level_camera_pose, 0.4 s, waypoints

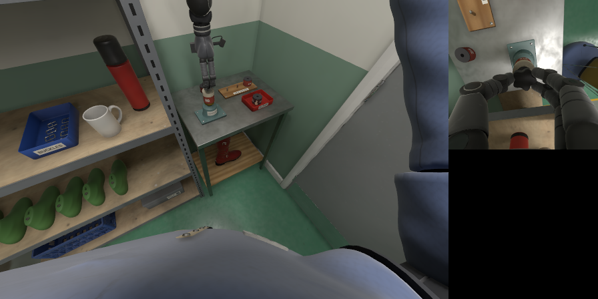R -78 375 645, 0 100 0, 27 0 -96, 32, tips 0 -28 176, 15 26 178, -15 28 178. Base. Camera 1395, 0 82 58, 100 0 0
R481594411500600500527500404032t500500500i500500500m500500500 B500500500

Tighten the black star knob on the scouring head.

R480594411500600500449500414018t500527489i500480493m500479493
